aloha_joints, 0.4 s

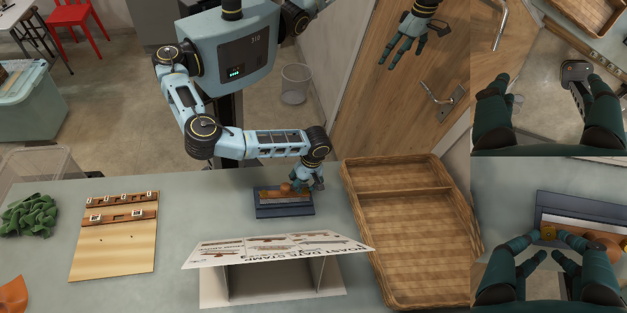R joints 83 15 -97 81 -96 80 -3, 489 -19 78, 0 0 -100, -35 -94 0, 24, tips 19 -20 131, 19 20 131, -19 12 131, -19 -11 131. L joints -5 115 19 101 117 -98 108, 402 412 347, 0 0 -100, 0 -100 0, 112, tips 19 66 131, 19 -66 131, -19 -66 131, -19 66 131. Torso joints 726. Base. Camera 775 -439 863, -53 30 -80, 55 84 -5
[-0.081, 2.009, 0.332, 1.765, 2.050, -1.702, 1.889, 1.00, 0.019, 0.066, 0.131, 0.019, -0.066, 0.131, -0.019, -0.066, 0.131, -0.019, 0.066, 0.131, 1.445, 0.270, -1.700, 1.409, -1.669, 1.388, -0.053, 0.21, 0.019, -0.020, 0.131, 0.019, 0.020, 0.131, -0.019, 0.012, 0.131, -0.019, -0.011, 0.131, 0.726, 0.000, 0.000, 0.000]

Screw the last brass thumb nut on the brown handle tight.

[-0.084, 2.011, 0.333, 1.763, 2.051, -1.701, 1.888, 1.00, 0.019, 0.066, 0.131, 0.019, -0.066, 0.131, -0.019, -0.066, 0.131, -0.019, 0.066, 0.131, 1.445, 0.269, -1.699, 1.406, -1.668, 1.388, -0.054, 0.00, 0.019, 0.010, 0.118, 0.019, -0.020, 0.108, -0.019, -0.023, 0.108, -0.019, 0.024, 0.107, 0.726, 0.000, 0.000, 0.000]
